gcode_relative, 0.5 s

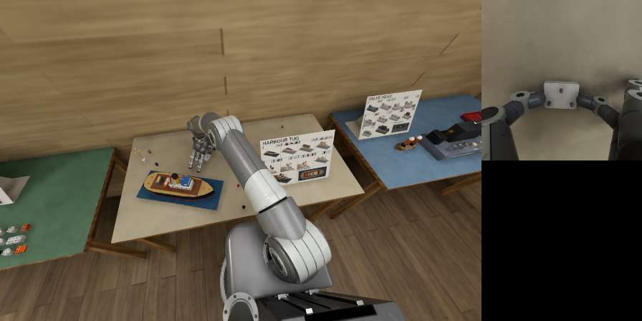R 703 301 13, 0 0 -100, -80 60 0, 47, tips 0 -37 162, 30 113 167, 0 33 163, -30 118 163. Base. Camera 11 148 925, 57 -7 -82, -12 -99 0

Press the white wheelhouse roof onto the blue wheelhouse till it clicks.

G91 G1 X-0.2 Y0.0 Z0.1 A0.0 B0.0 C0.0 S48.4
M100 (thumb) 0.0 -1.0 0.4
M100 (index) 0.0 -2.7 2.1
M100 (middle) 0.0 2.9 -0.2
M100 (ring) 0.0 -1.4 0.7
